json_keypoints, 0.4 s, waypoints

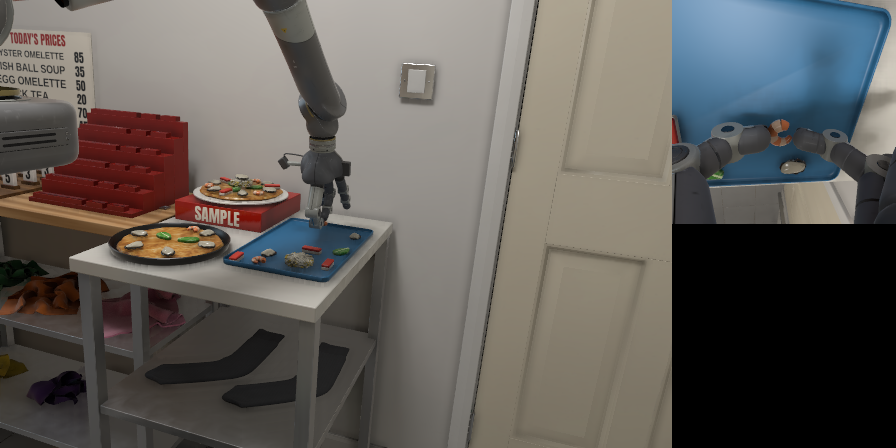R 721 -208 42, 14 1 -99, 98 12 14, 20, tips 0 -25 158, 30 114 166, 0 19 160, -30 114 166. Base. Camera -378 -673 379, 90 35 -27, 38 -92 6
{"arm": {"points": [703.7, -208.6, 161.0, 701.3, -209.9, 39.4, 740.6, -205.1, 45.2], "thumb": [0.0, -24.6, 157.7], "index": [30.3, 114.2, 165.6], "middle": [0.0, 18.7, 160.1], "ring": [-30.3, 114.1, 165.7]}, "base": [0.0, 0.0, 0.000]}

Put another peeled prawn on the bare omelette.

{"arm": {"points": [622.8, -158.3, 185.0, 626.3, -158.3, 64.4, 650.8, -153.3, 67.7], "thumb": [0.0, -23.3, 157.7], "index": [30.3, 114.9, 164.9], "middle": [0.0, 16.1, 158.6], "ring": [-30.3, 113.9, 164.9]}, "base": [0.1, 0.0, -0.001]}
